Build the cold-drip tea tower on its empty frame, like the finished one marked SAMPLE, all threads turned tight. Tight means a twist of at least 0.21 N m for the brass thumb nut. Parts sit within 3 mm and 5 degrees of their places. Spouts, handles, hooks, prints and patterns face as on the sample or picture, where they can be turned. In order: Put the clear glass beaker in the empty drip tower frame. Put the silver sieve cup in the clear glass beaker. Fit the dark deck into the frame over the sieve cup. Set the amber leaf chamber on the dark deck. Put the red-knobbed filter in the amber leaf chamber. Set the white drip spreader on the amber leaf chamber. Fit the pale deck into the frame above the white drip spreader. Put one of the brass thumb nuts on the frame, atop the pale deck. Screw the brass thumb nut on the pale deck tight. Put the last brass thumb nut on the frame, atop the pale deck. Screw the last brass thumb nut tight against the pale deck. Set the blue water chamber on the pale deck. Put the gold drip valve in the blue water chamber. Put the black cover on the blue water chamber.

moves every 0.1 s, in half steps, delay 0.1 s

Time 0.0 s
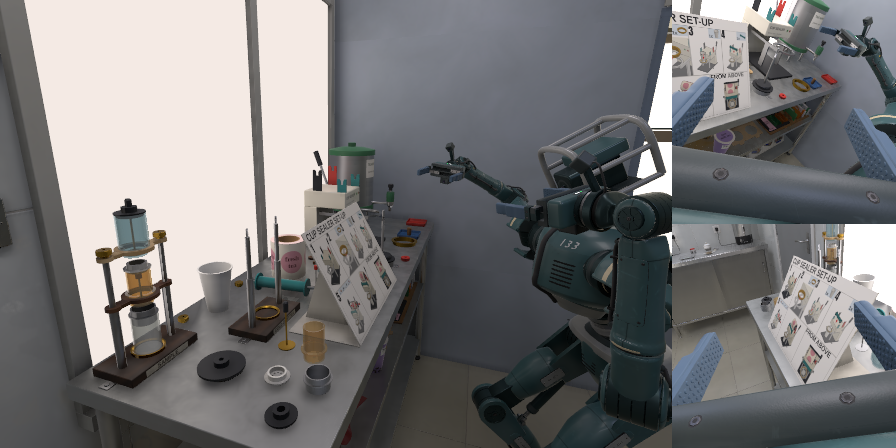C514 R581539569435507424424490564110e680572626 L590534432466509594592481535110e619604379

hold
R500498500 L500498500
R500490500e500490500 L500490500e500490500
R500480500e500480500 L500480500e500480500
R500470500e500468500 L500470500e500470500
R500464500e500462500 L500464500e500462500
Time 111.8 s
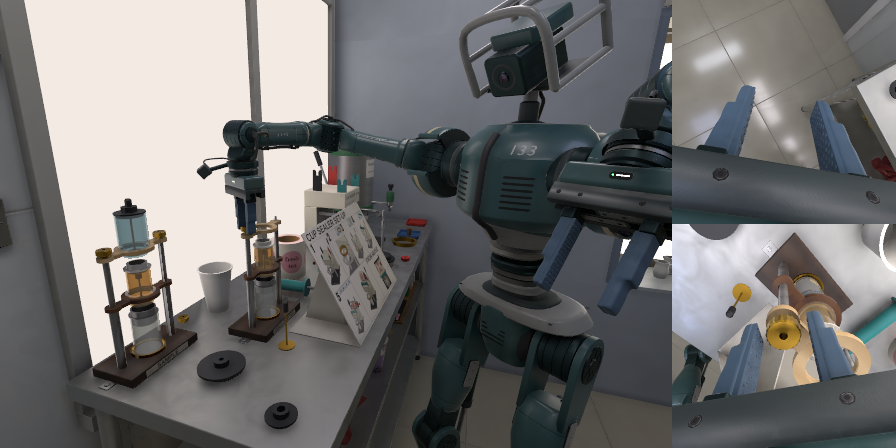C514 R445559459500600499430500571038e491506519 L553538330450582471450500586048e648521326

R500500500501390498500e499500497
R500500500500390500500
R500498500500390500500
R500500500501390498500
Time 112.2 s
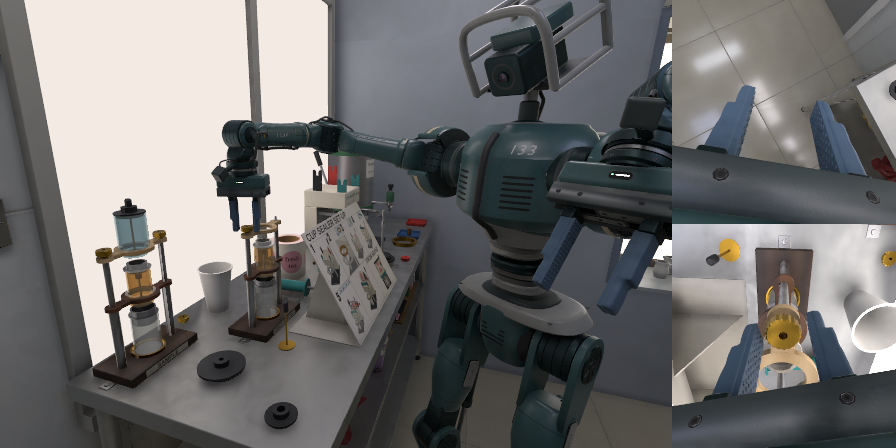C514 R445559459500600500401500490038e491507518 L553538330450582471450500586048e648521326

R500500500501390498500
R500502500500392500500
R500500500500390500500e500500500
R500500500501390498500
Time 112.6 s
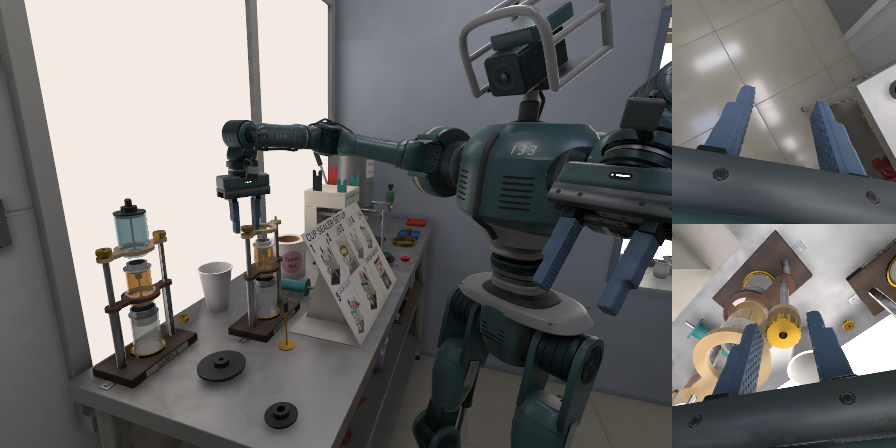C514 R445559459500600500430500429038e491508518 L553538330450582471450500586048e648521326

R500498500501390498500
R500500500501390498500
R500502500500396500500
R500502500500418500500
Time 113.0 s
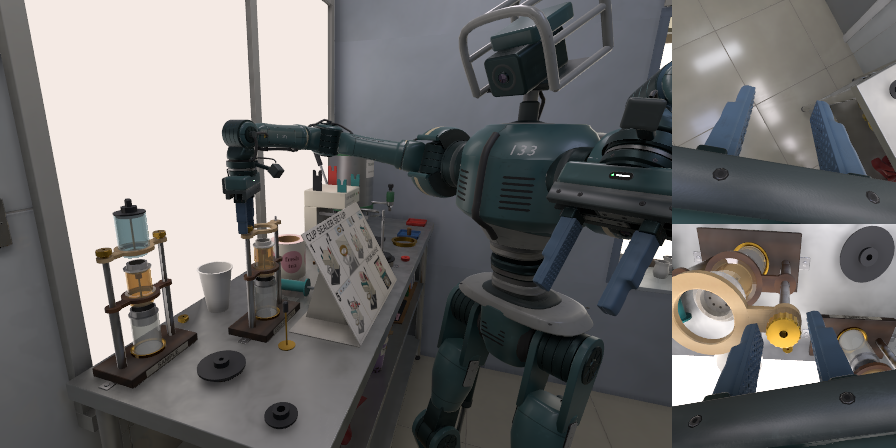C514 R445558460500600501502501400038e490509518 L553538330450582471450500586048e648521326

R500500500500448500500
R500500500500474500500
hold
hold
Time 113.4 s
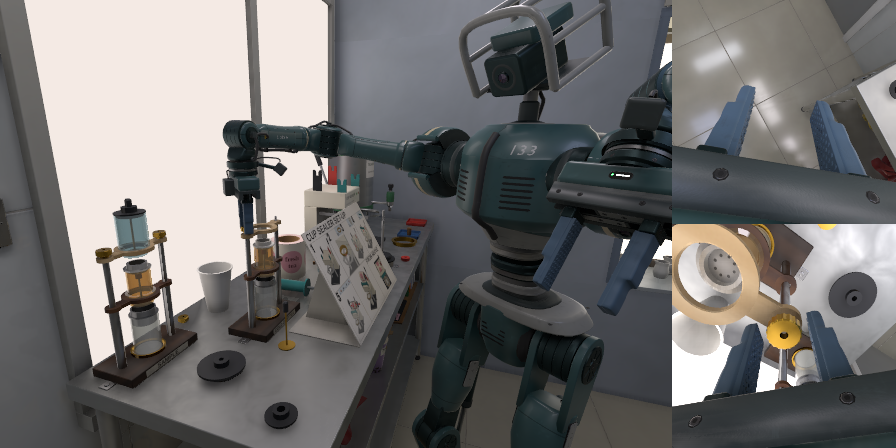C514 R445559460500600501544501410038e490510518 L553538330450582471450500586048e648521326

R500500500500500500485
hold
hold
hold
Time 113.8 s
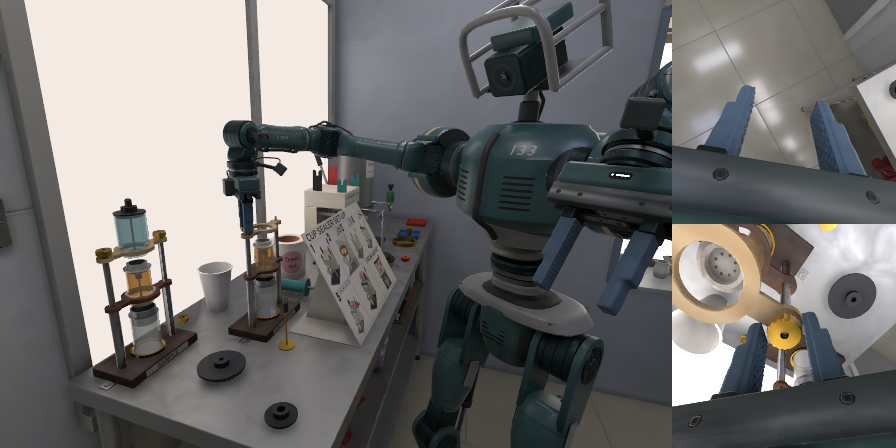C514 R445559459500600501544501410027e490510518 L553538330450582471450500586048e648521326

R500500500500508500500e501492498
R500500500500546500494e501490498
R500500500500586500500
R500500500500606500500
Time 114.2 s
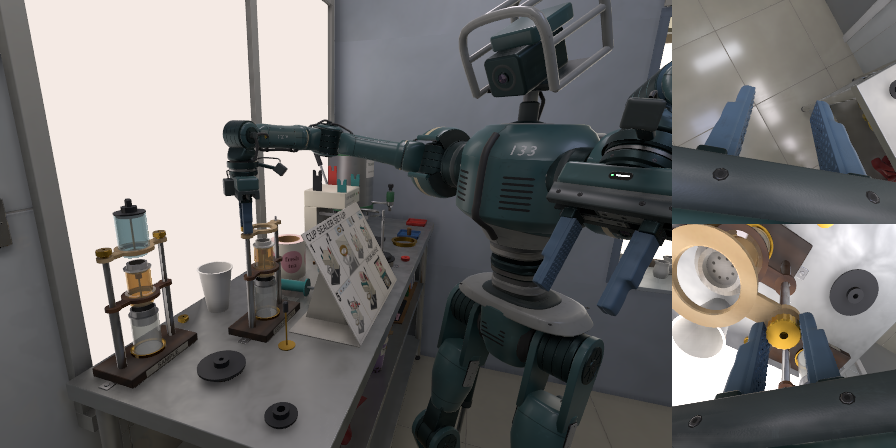C514 R445559459500600501532501405027e490509518 L553538330450582471450500586048e648521326

R500500500500612500500
R500500500500612500500
R500500500499612502500e502492501
R500500500499612502500
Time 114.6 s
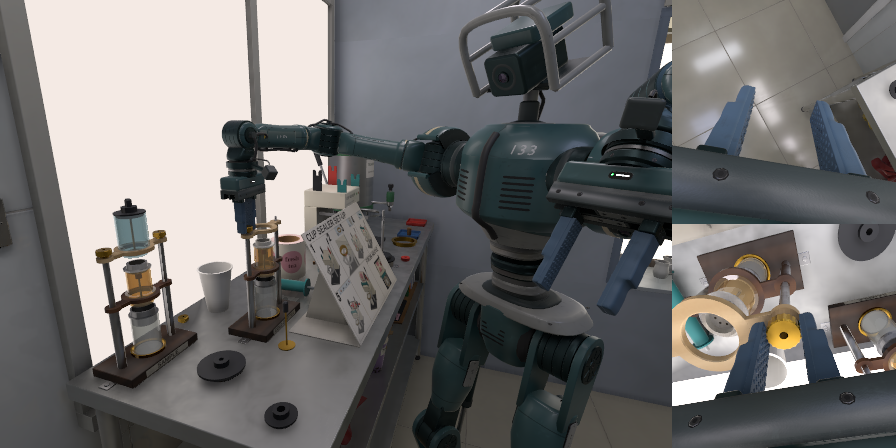C514 R445559460501600500447501415027e491508518 L553538330450582471450500586048e648521326

R500500500499612502500
R500500500499612502500
R498500499499612502500
R498500499500610500500e501492498
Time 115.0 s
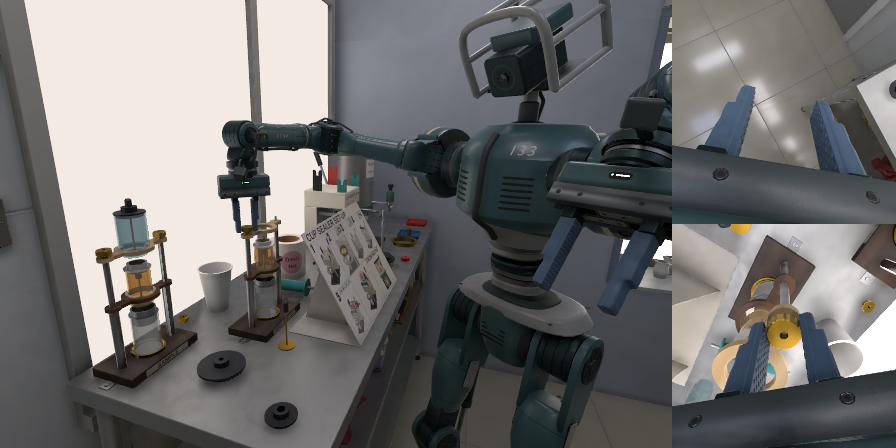C514 R445559460501600500404501470027e491507518 L553538330450582471450500586048e647521326

R498500499499612502500
R498500499501612503500
R498500499501612503500
R498500499501612503500
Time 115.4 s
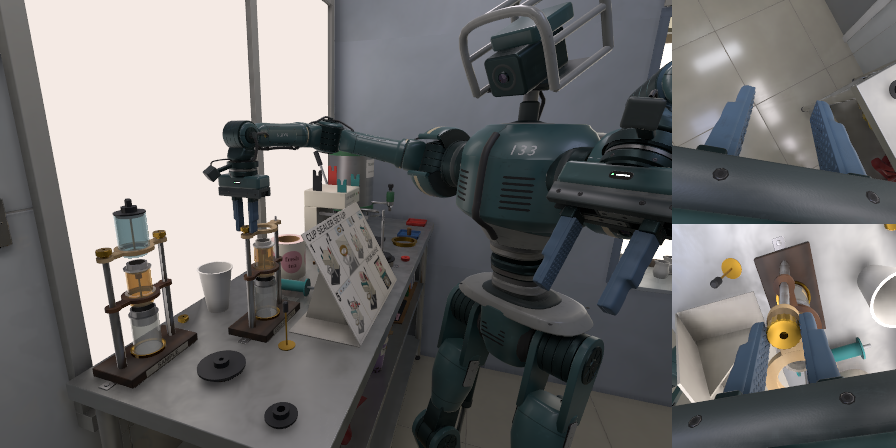C514 R445559459501600499418501557027e491506518 L553538330450582471450500586048e648521326

R498500499499612502500e503486499
R498500499499612502500
R498500499502612501500
R497500501500612500500
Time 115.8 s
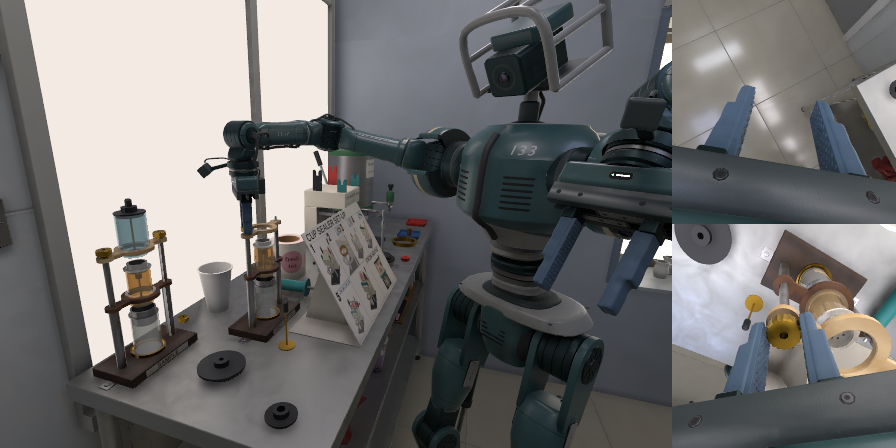C514 R445559459500600499474501597027e491504518 L553538330450582471450500586048e648521326

R497498501499612502500
R497498501501612503500
R497498501501612503500
R497498501499612502500e502488496
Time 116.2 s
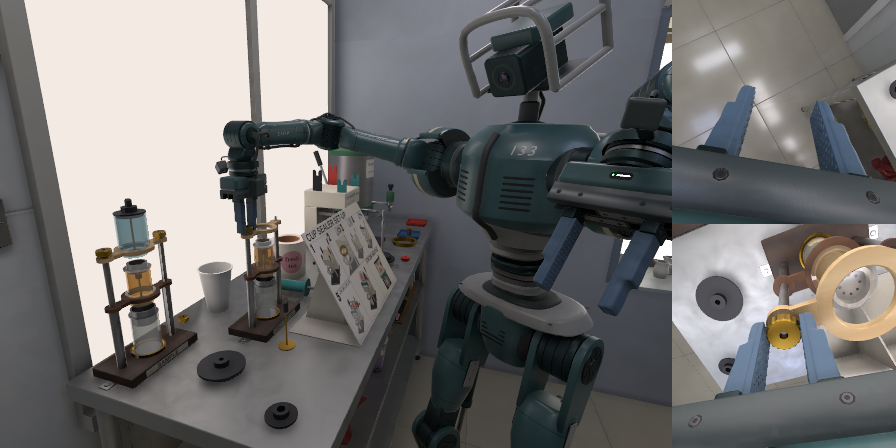C514 R445559459500600500552500585027e492504518 L553538330450582471450500586048e648521326

R497498501499610502500
R497498501501612503500
R497498501501604503500
R499498502499568502500
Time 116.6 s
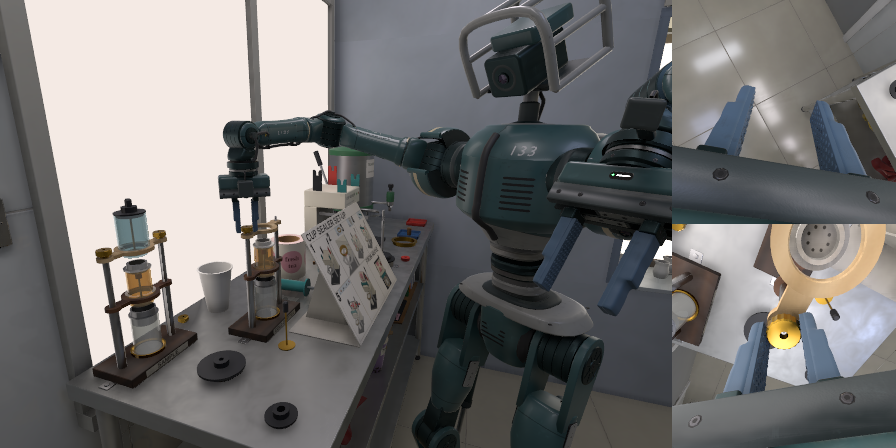C514 R445559459500600500598500521027e492502518 L553538330450582471450500586048e647521326

hold
hold
R499498502502500501500
hold
hold
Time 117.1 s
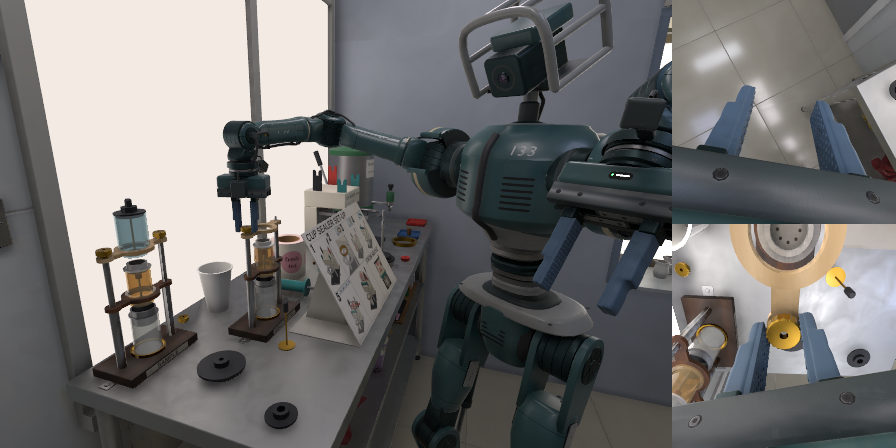C514 R445559459500600500600500491027e492501517 L553538330450582471450500586048e647521326

R499498502500500500511
hold
hold
hold
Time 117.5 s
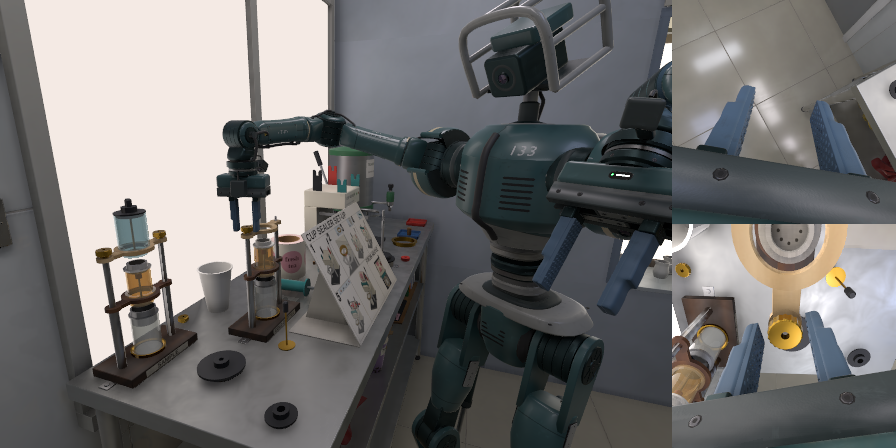C514 R445559460500600500600500491038e492501518 L553538330450582471450500586048e647521326

R500502500502492501500
R500502500500456500500
R501500498500416500500
R500500500500396500500e499502502
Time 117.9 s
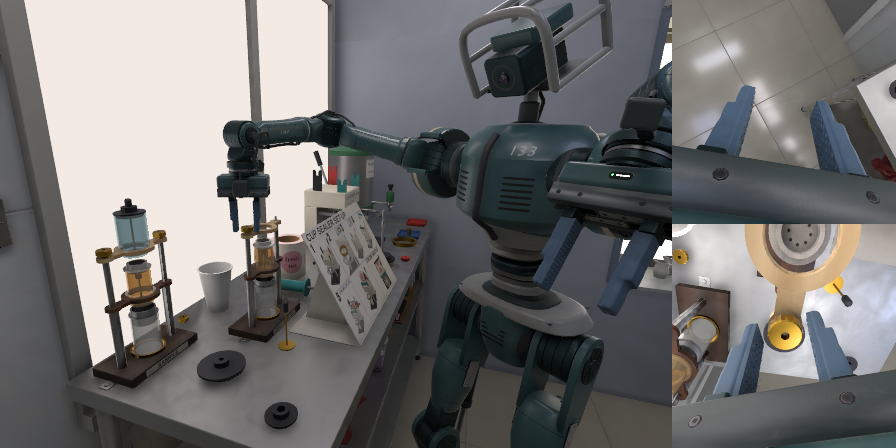C514 R445559460500600500599500512038e492502518 L553538330450582471450500586048e647521326

R500500500500392500500
R500500500501392498500
R500500500501392498500
R500500500500392500500
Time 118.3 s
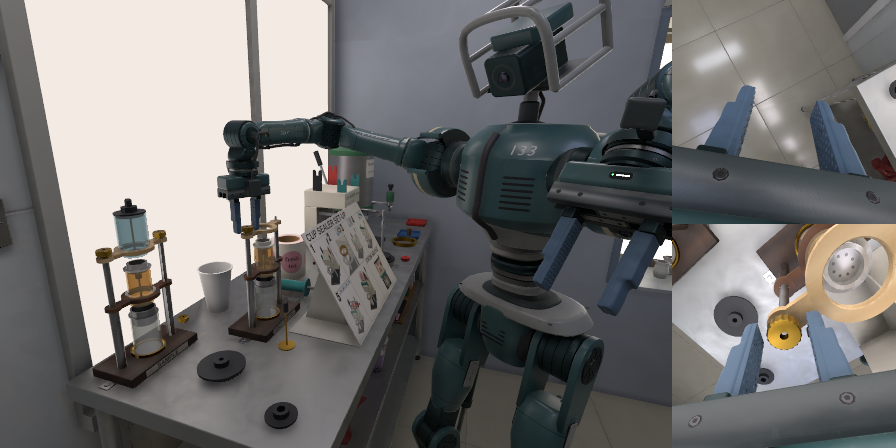C514 R445559459500600500562500578038e492503518 L553538330450582471450500586048e648521326

R500500500500392500500
R500500500500390500500e498502499
R500500500501390498500
R500500500501392498500
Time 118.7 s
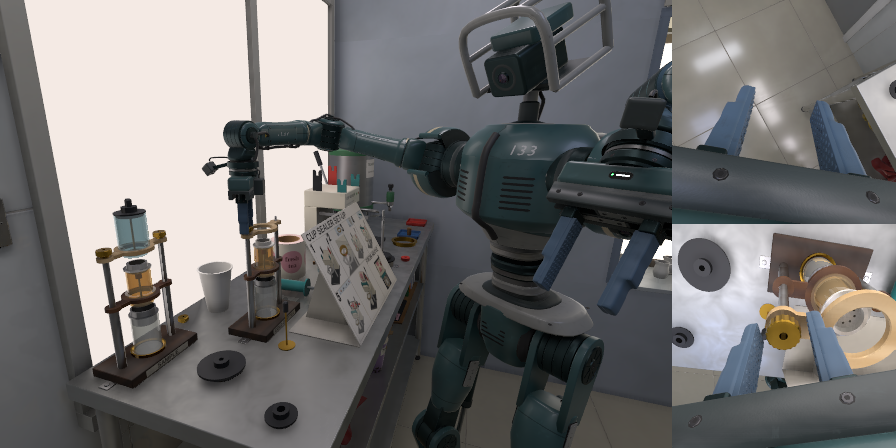C514 R445559459500600500478500598038e491505518 L553538330450582471450500586048e648521326

R500500500500392500500
R500500500498392499500
R501500498501390498500
R500500500501390498500e499500497
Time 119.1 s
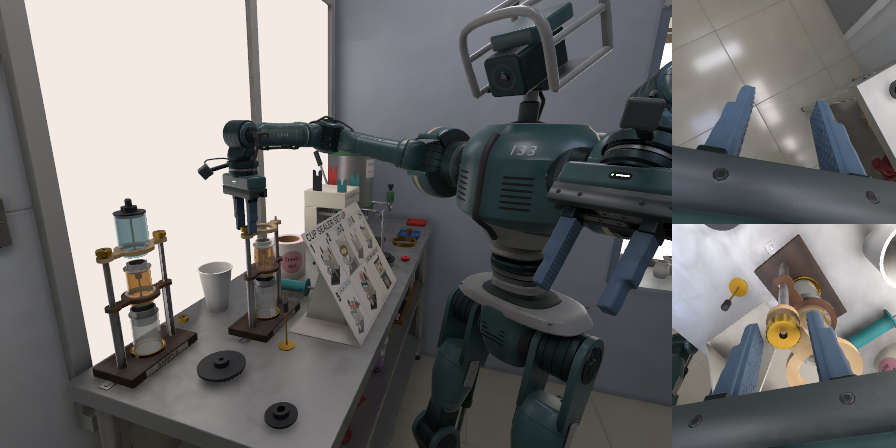C514 R445559460500600499421501562038e491506519 L553538330450582471450500586048e648521326

R500500500500392500500
R500500500500392500500
R500500500500392500500
R500500500501392498500
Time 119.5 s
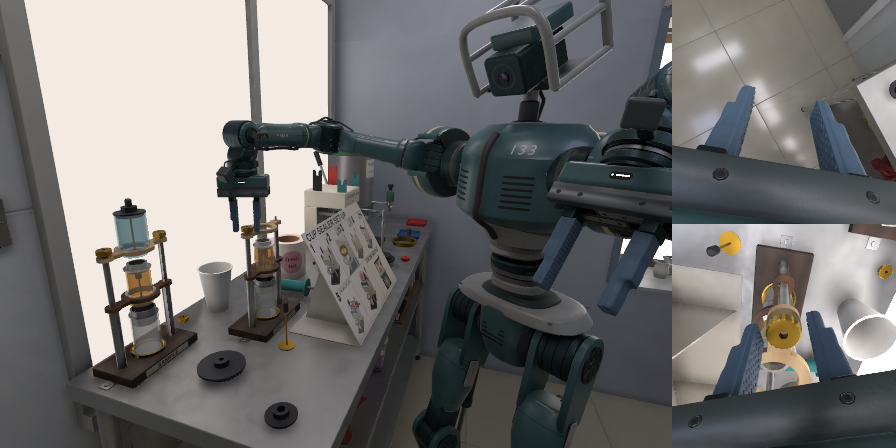C514 R445559459500600500402500478038e491507518 L553538330450582471450500586048e648521326

R500500500501392498500
R500500500501392498500e501498498
R500500500500392500500
R500500500500390500500
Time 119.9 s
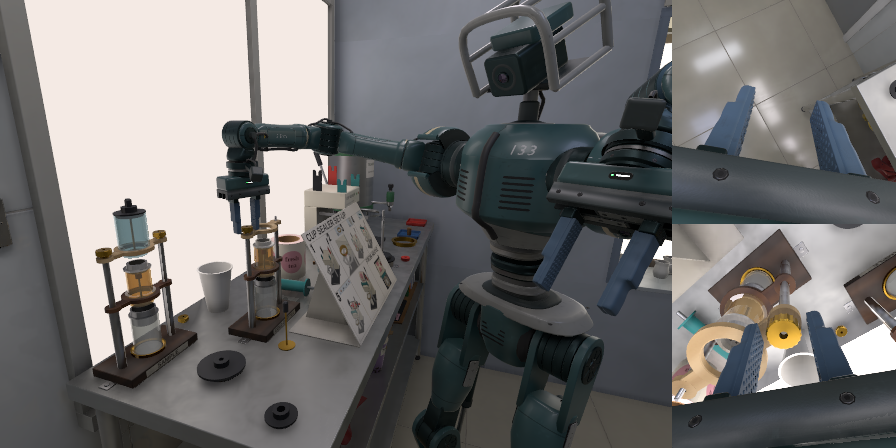C514 R445559460501600501438501422038e491508518 L553538330450582471450500586048e648521326

R500500500501390498500
R500500500501392498500
R500500500501396498500
R500502500500420500500
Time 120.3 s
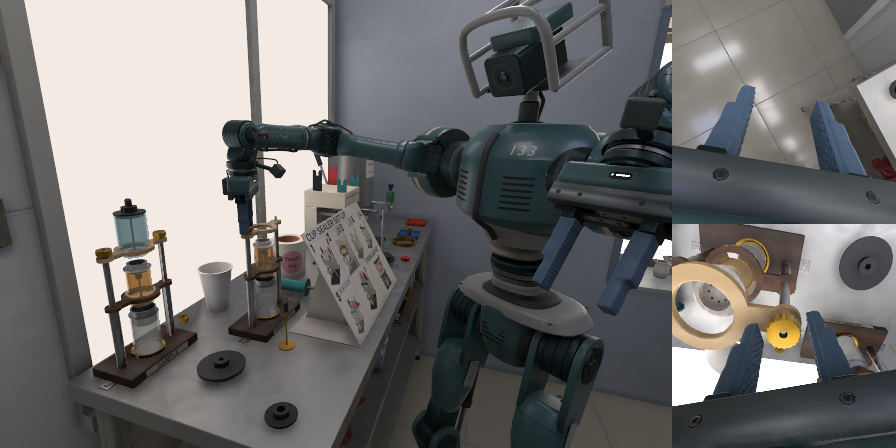C514 R445559459500600501512501401038e490509518 L553538330450582471450500586048e648521326

R500502500500448500500
R500500500500474500500
hold
hold
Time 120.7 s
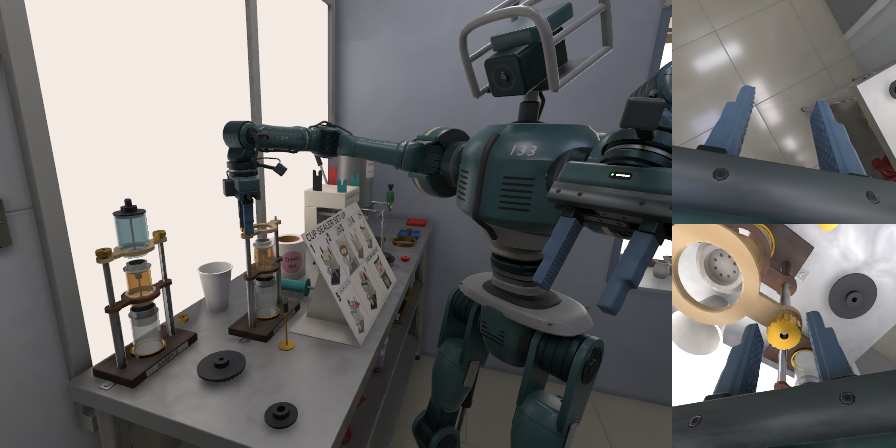C514 R445559460500600501544501410038e490510518 L553538330450582471450500586048e648521326

R500500500
R500500500500500500485
hold
hold
hold
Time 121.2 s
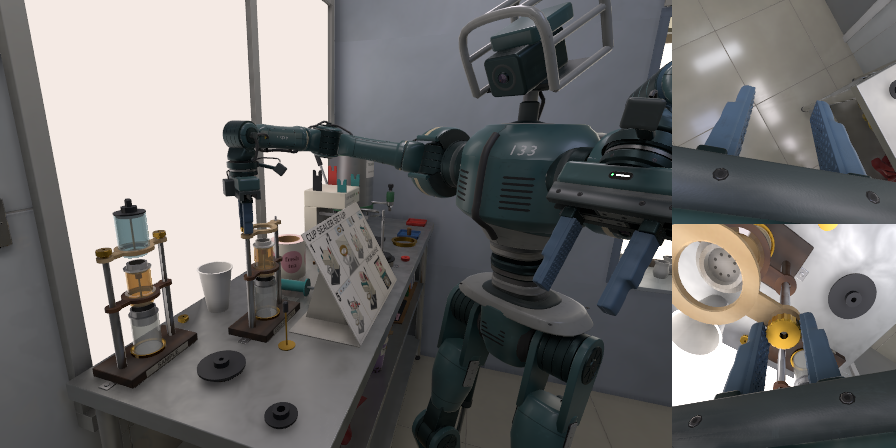C514 R445559459500600501544501410027e490510518 L553538330450582471450500586048e648521326

R500500500500508500500
R500500500500546500494e501492498
R500500500500586500500
R500500500500606500500
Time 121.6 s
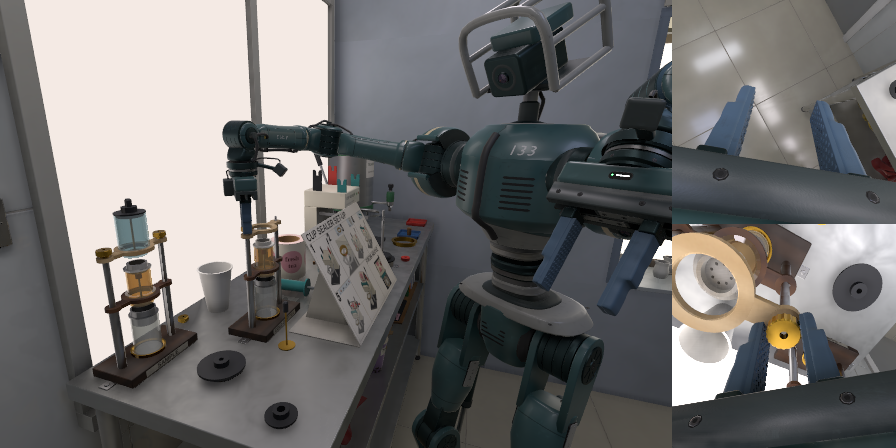C514 R445559459500600501524501403027e490509518 L553538330450582471450500586048e648521326

R500500500499610502500
R500500500499612502500
R500500500499612502500e500494500
R500500500500612500500
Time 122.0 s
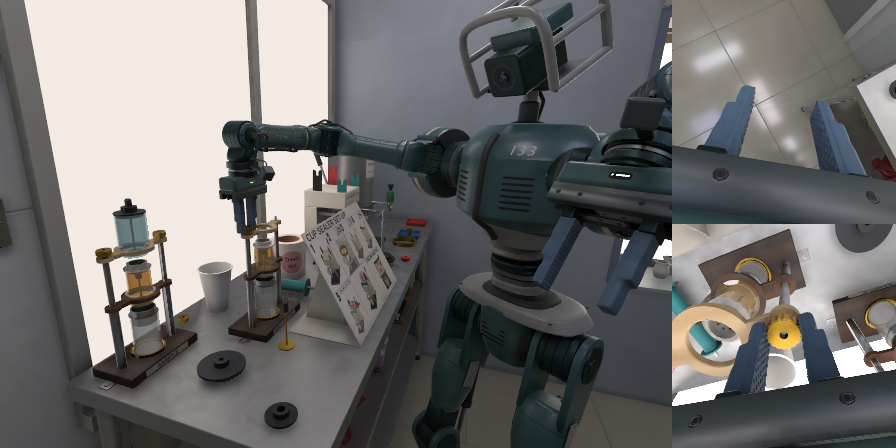C514 R445559460501600500439501421027e490508518 L553538330450582471450500586048e647521326

R500500500499612502500
R500500500499612502500e500494500
R498500499499612502500
R498500499499610502500
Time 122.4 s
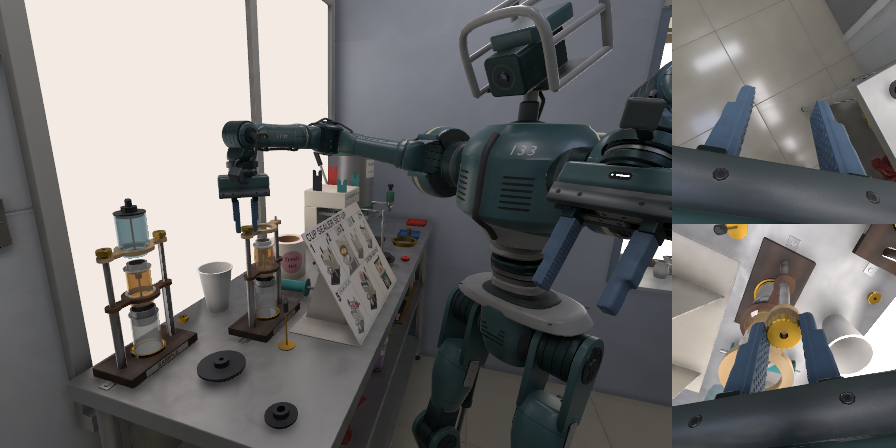C514 R445559460501600500402501480027e491508518 L553538330450582471450500586048e648521326

R498500499499612502500
R498500499499612502500e502490501
R498500499501612503500
R498500499501612503500
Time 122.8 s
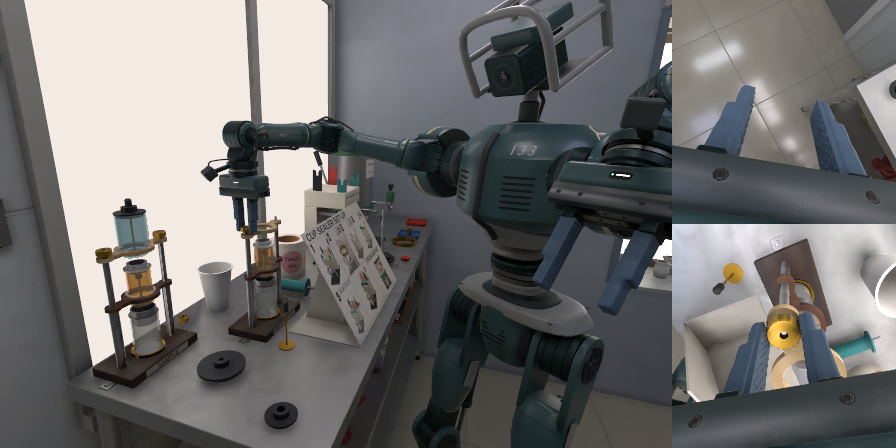C514 R445559459501600499418501557027e491506518 L553538330450582471450500586048e648521326

R498500499501612503500
R498500499499612502500
R498500499499612502500e503488499
R497500501502612501500
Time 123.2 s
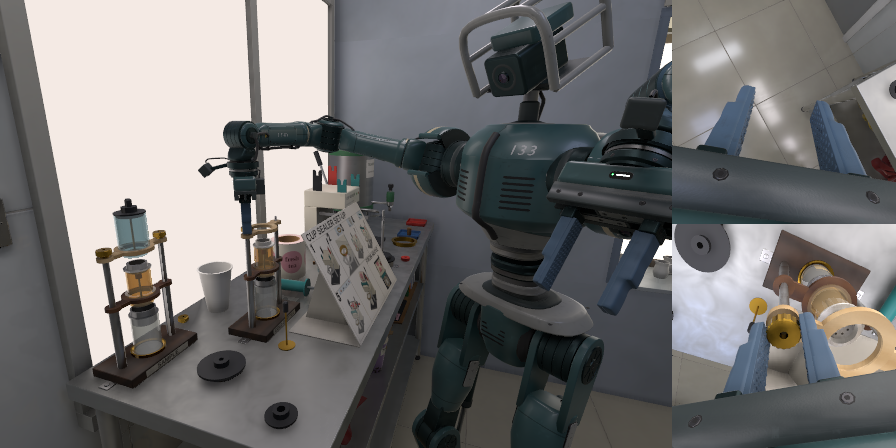C514 R445559459500600499484501599027e491506519 L553538330450582471450500586048e648521326

R497500501502612501500
R497500501501612503500
R497500501501612503500
R497500501501612503500
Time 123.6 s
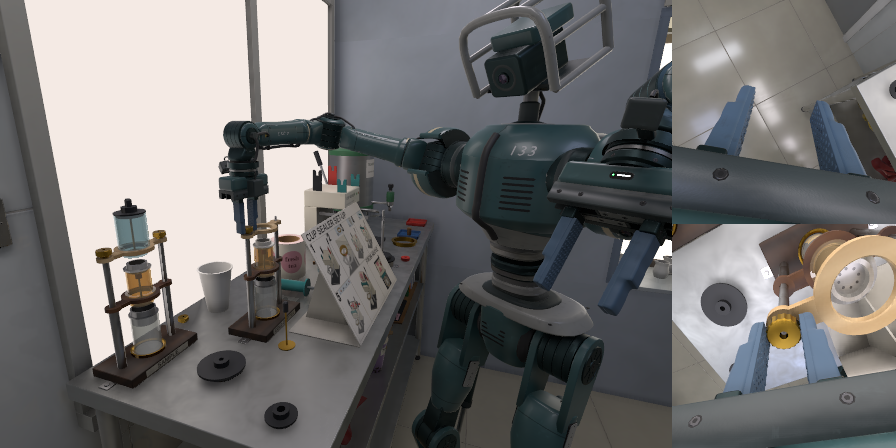C514 R445559459500600500561500579027e492504518 L553538330450582471450500586048e647521326

R497500501499612502500e502486496
R497500501499612502500
R497500501499604502500
R497500501501566503500
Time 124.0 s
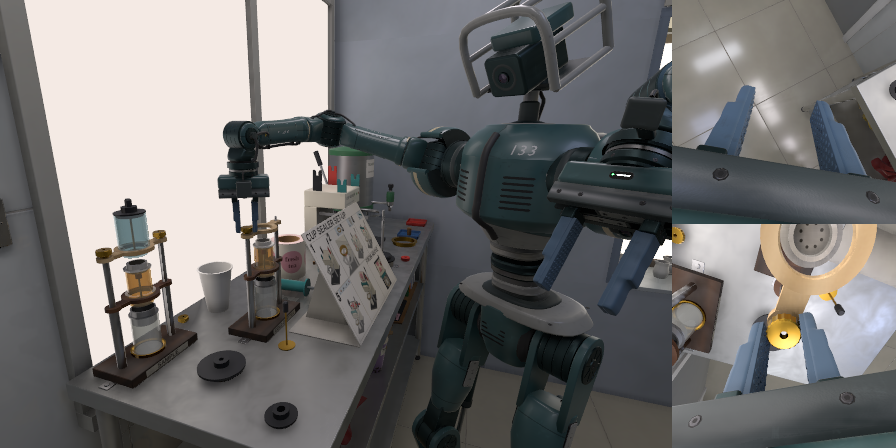C514 R445559459500600500600500503027e492501517 L553538330450582471450500586048e648521326

R499500502501526503500
hold
hold
R499500502500500500511
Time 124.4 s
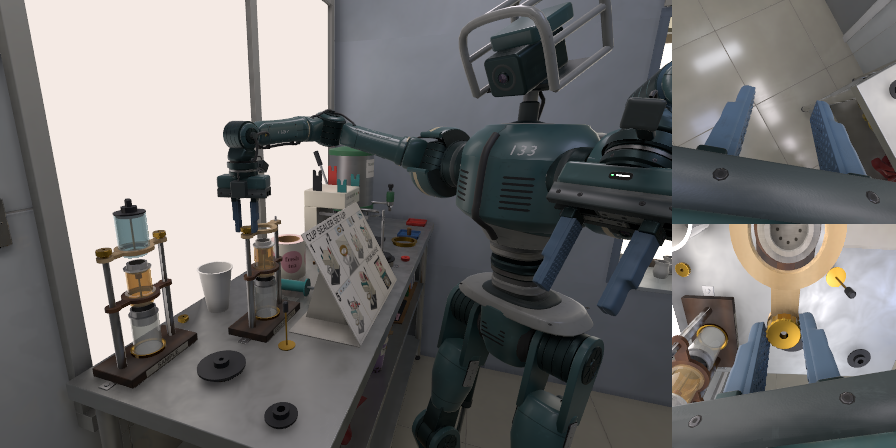C514 R445559459500600500600500491027e492501517 L553538330450582471450500586048e648521326

hold
hold
R500500500
R500500500500492500500
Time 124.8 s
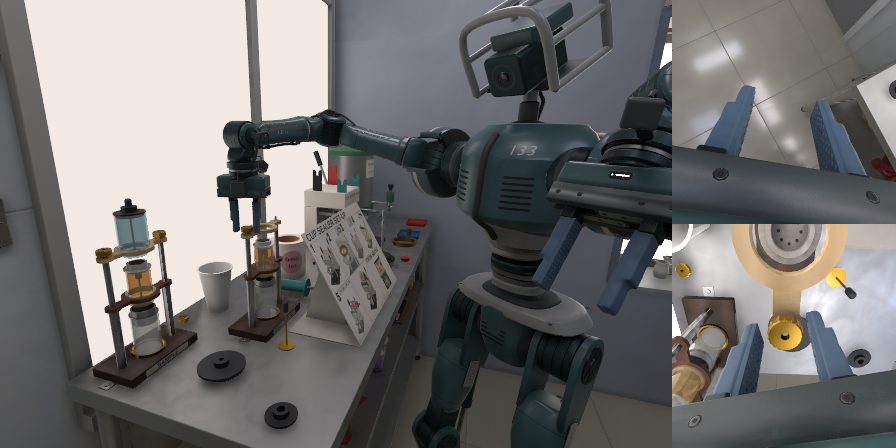C514 R445559460500600500600500491038e492501518 L553538330450582471450500586048e647521326

R500500500500456500500
R500500500500416500500
R501500498500396500500
R501500498500392500500
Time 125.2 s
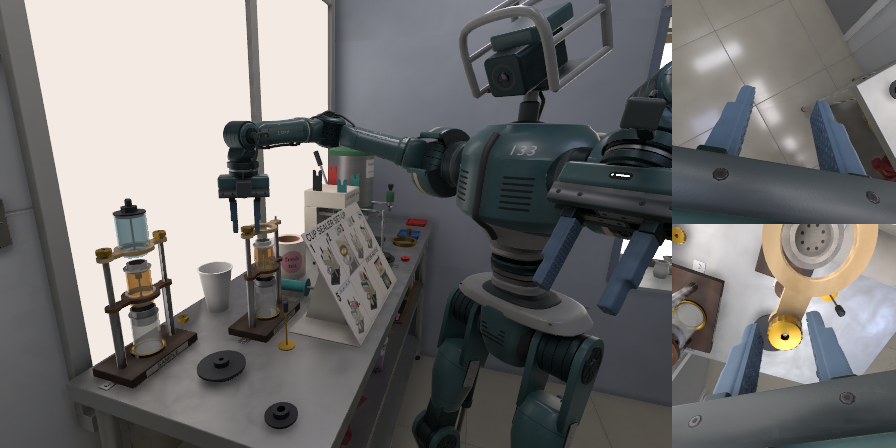C514 R445559460499600500595501531038e492502518 L553538330450582471450500586048e648521326

R500500500500390500500
R500500500501392498500e500502500
R500500500501392498500
R498500499500392500500
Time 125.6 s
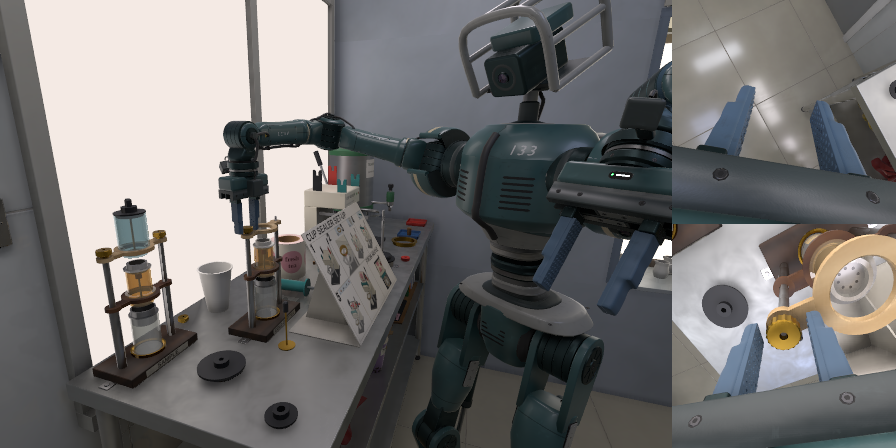C514 R445559459500600500546500589038e492504518 L553538330450582471450500586048e648521326

R500500500500392500500
R500500500500392500500
R500500500500390500500
R500500500500390500500e500500500
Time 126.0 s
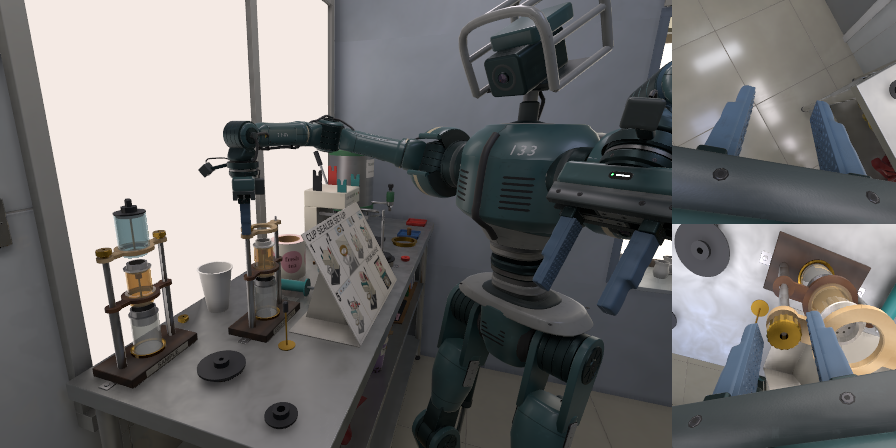C514 R445559459500600499469501595038e491505518 L553538330450582471450500586048e648521326

R500500500501392498500
R501500498501392498500
R500500500500392500500
R500500500500392500500
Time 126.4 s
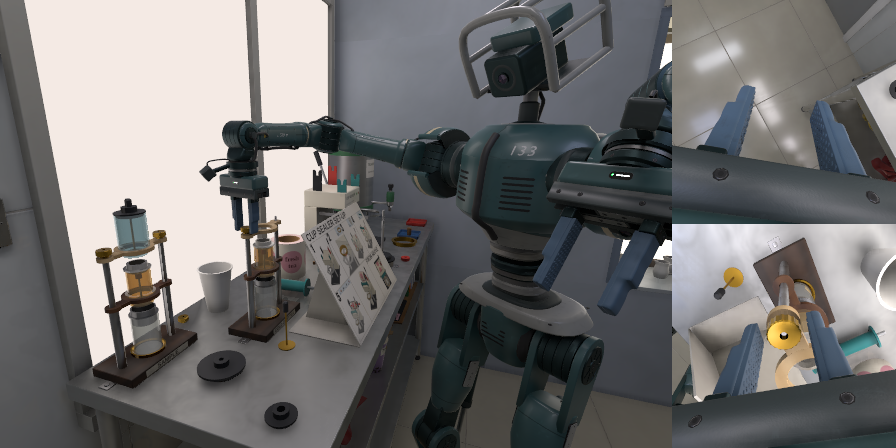C514 R445559459500600500411501545038e491506518 L553538330450582471450500586048e647521326

R500500500501392498500
R500500500501390498500e499500497
R500500500500390500500
R500500500500392500500
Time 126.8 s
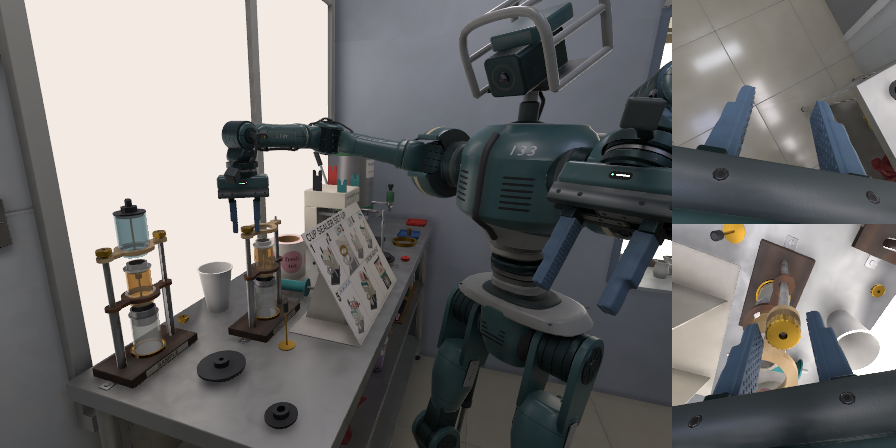C514 R445559459501600500405501469038e491507518 L553538330450582471450500586048e647521326

R502500501501392498500
R500500500501392498500
R498500499500392500500
R500500500500392500500e500498500
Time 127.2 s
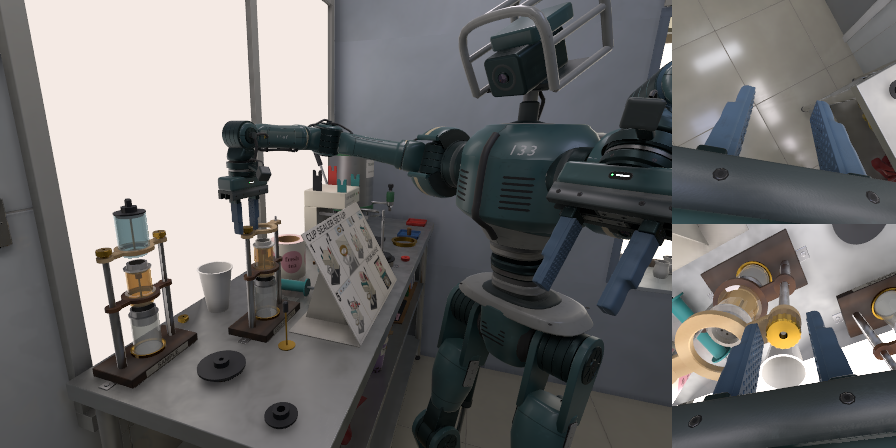C514 R445559459500600500455501411038e490508518 L553538330450582471450500586048e648521326

R502500501501390498500
R500500500501396498500
R498502499501420498500
R500502500500448500500
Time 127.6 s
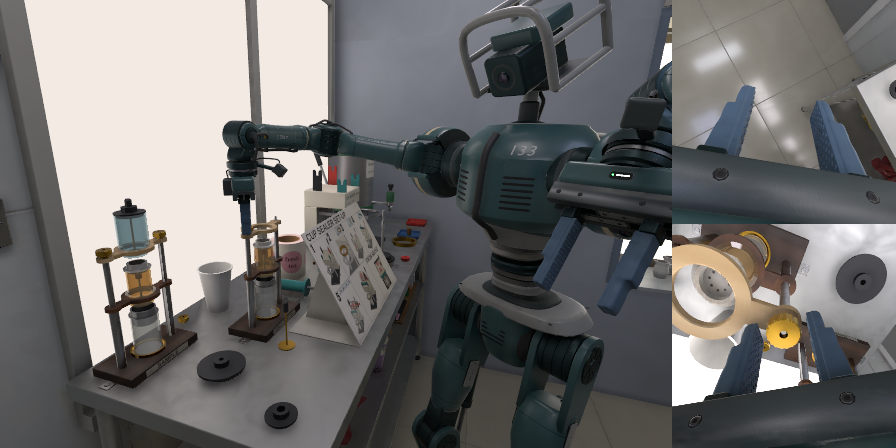C514 R445559459500600501528501404038e490509518 L553538330450582471450500586048e648521326

R500500500500474500500
hold
hold
hold
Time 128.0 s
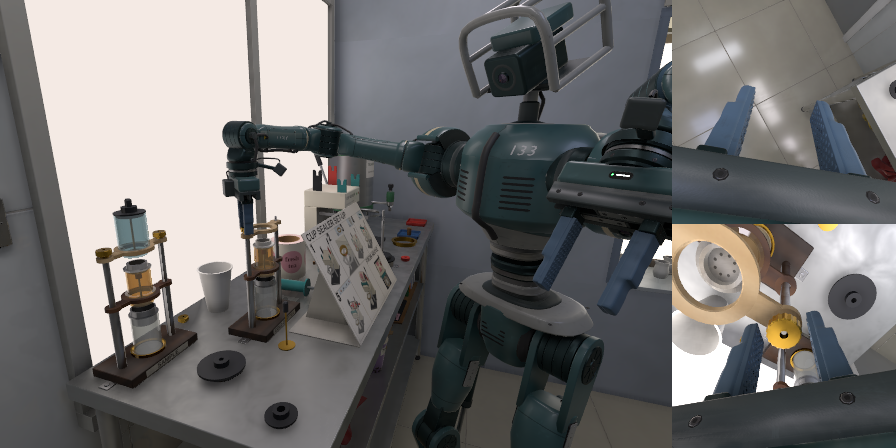C514 R445559459500600501544501410038e490509518 L553538330450582471450500586048e648521326

R500500500500500500485
hold
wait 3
R500500500500500500494
R500500500500524500500
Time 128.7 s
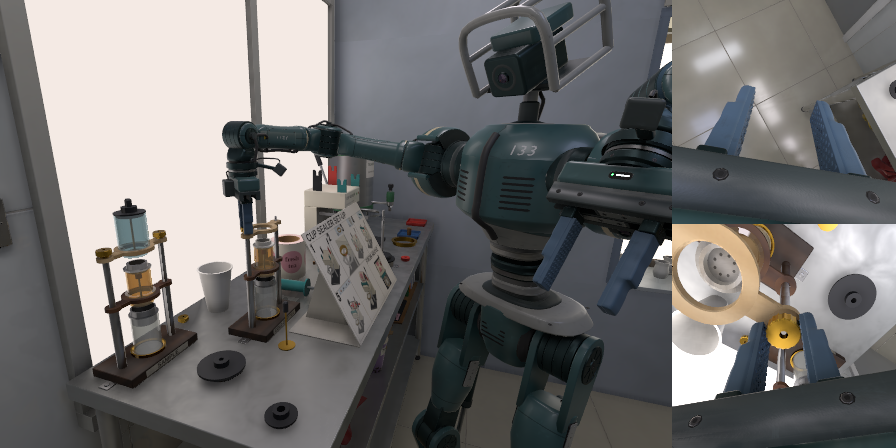C514 R445559459500600501544501410027e490509518 L553538330450582471450500586048e647521326

R500500500500568500500
R500500500499600502500
R500500500499610502500e502490501
R500500500499612502500
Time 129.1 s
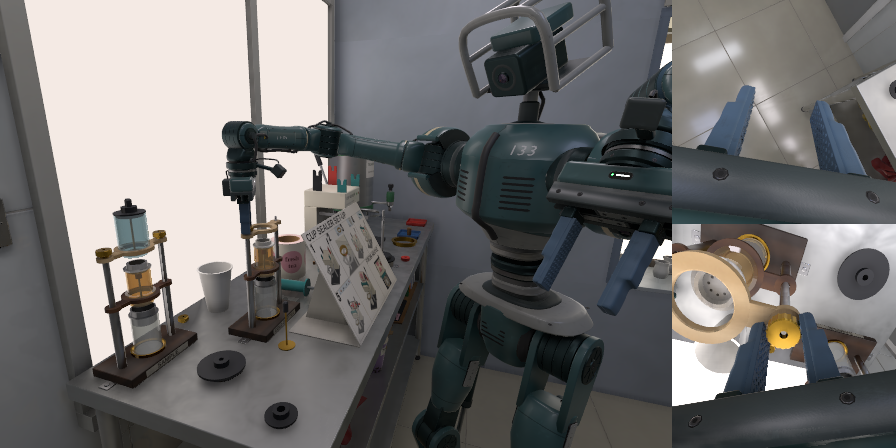C514 R445559459501600501505501400027e490509518 L553538330450582471450500586048e647521326

R500500500500612500500
R500500500500612500500
R500500500499612502500
R500500500499610502500
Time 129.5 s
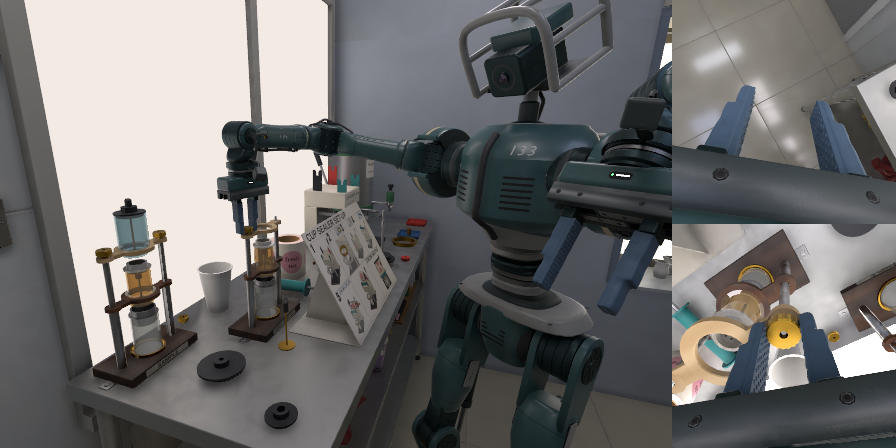C514 R445559460501600500431501428027e491508518 L553538330450582471450500586048e647521326

R500500500499612502500e502488501
R498500499499612502500
R498500499499612502500
R498500499501612503500
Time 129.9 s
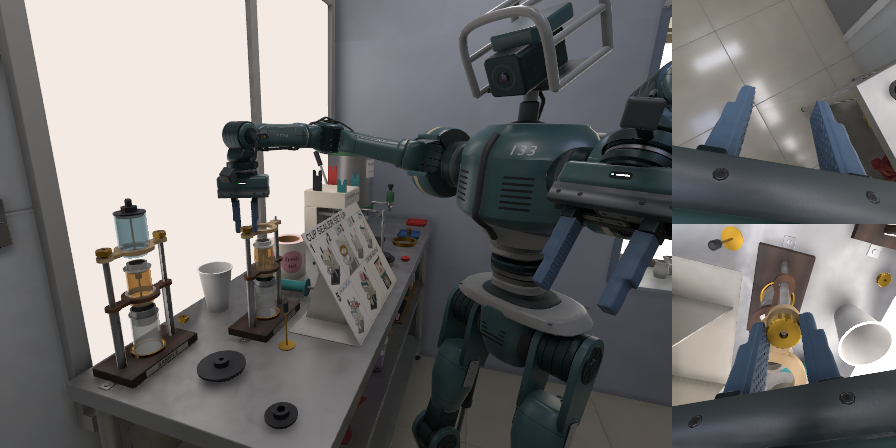C514 R445559460501600499400501500027e491507518 L553538330450582471450500586048e647521326

R498500499501612503500
R498500499501612503500
R498500499499612502500
R498500499499612502500e504488502
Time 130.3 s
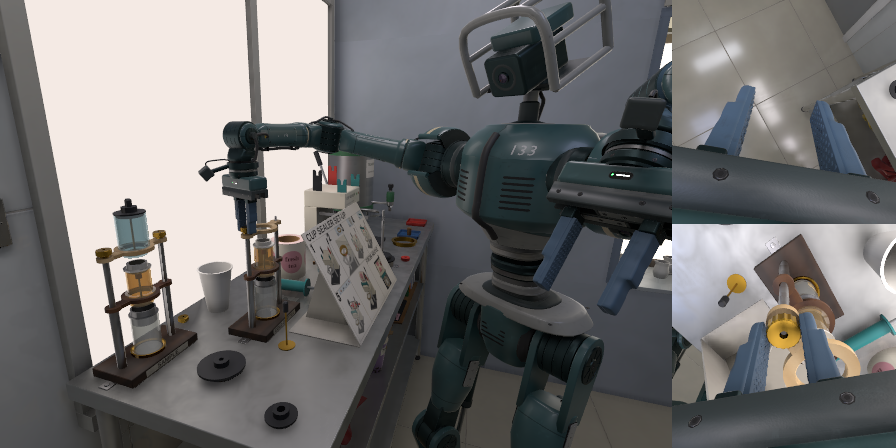C514 R445559460501600499439501579027e491506519 L553538330450582471450500586048e648521326

R498500499501612503500
R498500499501612503500
R497500501499610502500
R497500501500610500500
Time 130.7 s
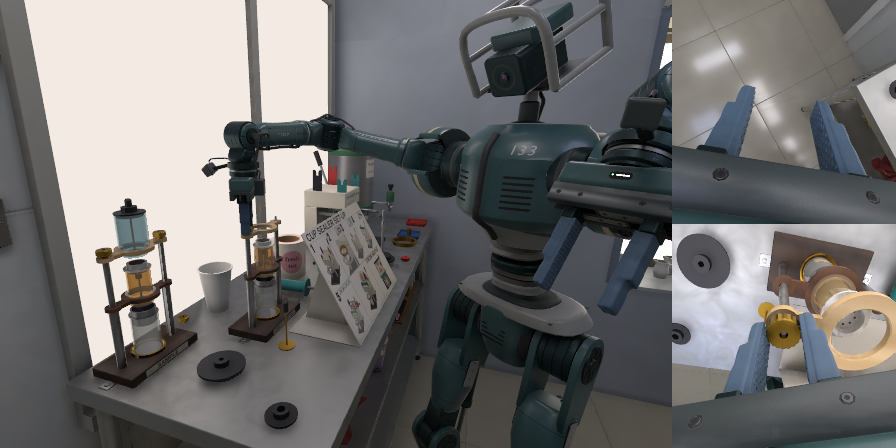C514 R445559459500600499505501600027e491504518 L553538330450582471450500586048e648521326

R497500501500612500500
R497500501499612502500e502486496
R497500501501612503500
R497500501501612503500
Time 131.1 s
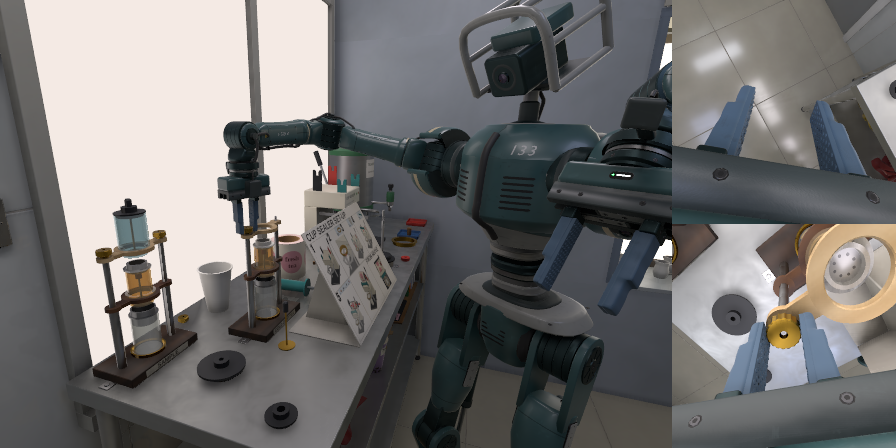C514 R445559459500600500575500566027e492503518 L553538330450582471450500586048e648521326

R497498501499612502500
R499498502499588502500
R499498502500546500500
hold
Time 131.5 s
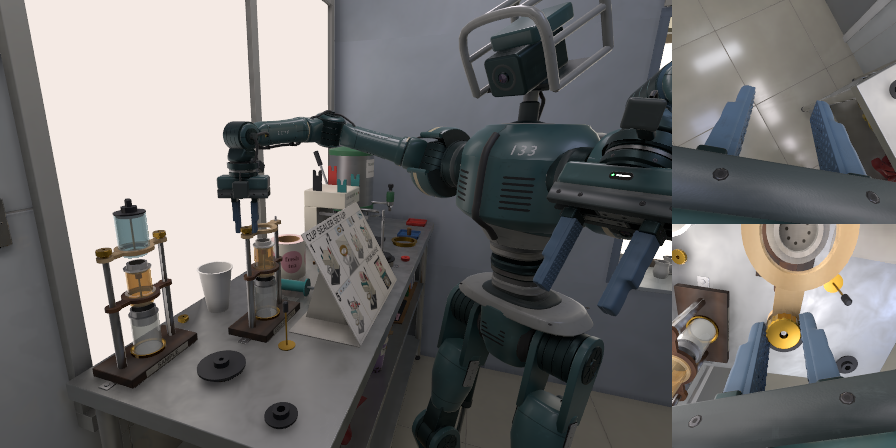C514 R445559459500600500600500497027e492502518 L553538330450582471450500586048e648521326

hold
R499498502500500500511
hold
hold
